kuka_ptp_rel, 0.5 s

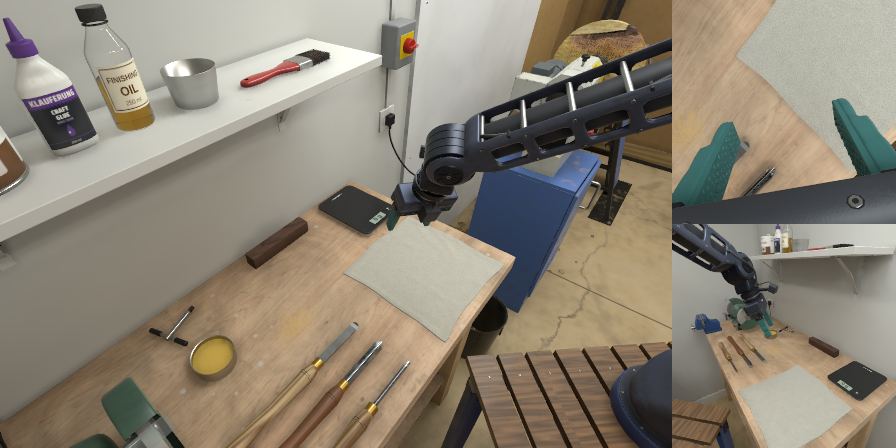R joints -61 4 1 119 -21 42 -113, 458 418 1149, 34 15 -93, 18 -98 -9, 72. Camera -144 589 1682, 75 -2 -66, -6 -100 -4

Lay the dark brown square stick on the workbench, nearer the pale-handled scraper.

PTP_REL {A1 4.82, A2 13.49, A3 0.56, A4 -14.58, A5 13.37, A6 9.02, A7 0.57}
